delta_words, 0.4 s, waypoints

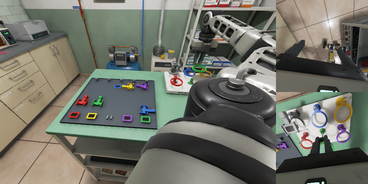R 328 270 573, 0 100 -1, 100 0 -9, 15. L -517 211 -160, 0 100 0, 57 0 82, 110. Base. Head -55 40. Camera 1280, 0 64 77, 100 0 0

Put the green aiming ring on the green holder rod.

R left 2 down 9 near 9 cw 1 close 15 B500500500
